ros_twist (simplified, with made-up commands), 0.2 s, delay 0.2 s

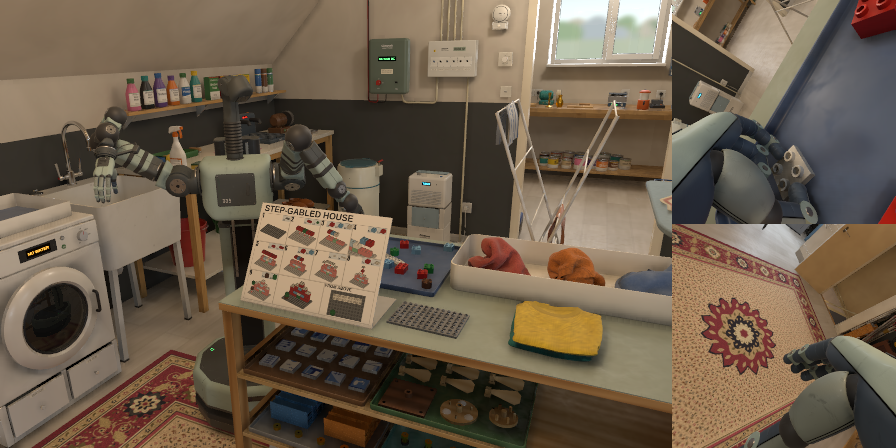R 436 -356 291, 0 0 -100, 100 0 0, 81, tips 13 -10 103, 18 89 104, 3 90 105, -11 90 102. L 225 481 6, -1 -2 -100, 71 -70 0, 16, tips 14 -19 91, 14 -58 92, 5 -37 55, -8 -34 50. Base. Camera 2085 174 701, -94 10 -31, 11 99 -2

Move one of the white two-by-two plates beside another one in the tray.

right_twist: {linear: {x: 0.000, y: 0.000, z: 0.000}, angular: {x: 0.00, y: 0.00, z: 0.00}}
right_gripper: {position: 0.081}
right_thumb: {thumb_x: 0.000, thumb_y: 0.000, thumb_z: 0.000}
right_index: {index_x: 0.000, index_y: 0.000, index_z: 0.000}
right_middle: {middle_x: 0.000, middle_y: 0.000, middle_z: 0.000}
right_ring: {ring_x: 0.000, ring_y: 0.000, ring_z: 0.000}
left_twist: {linear: {x: 0.002, y: -0.001, z: 0.050}, angular: {x: 0.00, y: 0.00, z: 0.00}}
left_gripper: {position: 0.001}
left_thumb: {thumb_x: 0.000, thumb_y: 0.000, thumb_z: 0.000}
left_index: {index_x: 0.000, index_y: 0.000, index_z: 0.000}
left_middle: {middle_x: 0.000, middle_y: 0.000, middle_z: 0.000}
left_ring: {ring_x: 0.000, ring_y: 0.000, ring_z: 0.000}
cmd_vel: {linear: {x: 0.000, y: 0.000}, angular: {z: 0.00}}
